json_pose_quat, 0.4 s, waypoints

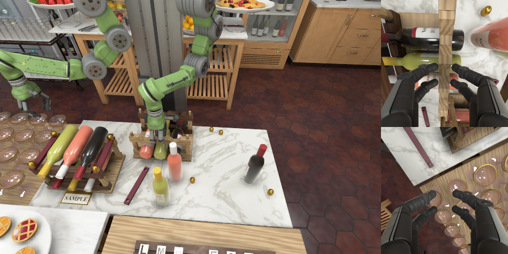R 265 -510 207, 0 0 -100, 91 -42 0, 31, tips 18 -23 146, 18 24 146, -18 23 147, -18 -23 146. L 336 57 147, 0 0 -100, 100 1 0, 25, tips 18 21 145, 18 -20 146, -18 -20 146, -18 20 146. Base. Camera 886 233 809, -69 -5 -73, -7 100 0
{"right": {"position": [0.265, -0.510, 0.207], "rotation": [0.000, -0.843, -0.539, -0.001], "gripper": 0.031, "thumb": [0.018, -0.023, 0.146], "index": [0.018, 0.024, 0.146], "middle": [-0.018, 0.023, 0.147], "ring": [-0.018, -0.023, 0.146]}, "left": {"position": [0.336, 0.057, 0.147], "rotation": [0.000, -0.705, -0.709, 0.000], "gripper": 0.025, "thumb": [0.018, 0.021, 0.145], "index": [0.018, -0.020, 0.146], "middle": [-0.018, -0.020, 0.146], "ring": [-0.018, 0.020, 0.146]}, "base": [0.000, 0.000, 0.000]}

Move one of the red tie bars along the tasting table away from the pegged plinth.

{"right": {"position": [0.264, -0.510, 0.207], "rotation": [0.000, -0.843, -0.539, 0.000]}, "left": {"position": [0.372, 0.037, 0.184], "rotation": [0.000, -0.639, -0.770, -0.001], "gripper": 0.031, "thumb": [0.018, 0.023, 0.147], "index": [0.018, -0.024, 0.147], "middle": [-0.018, -0.023, 0.147], "ring": [-0.018, 0.024, 0.147]}}
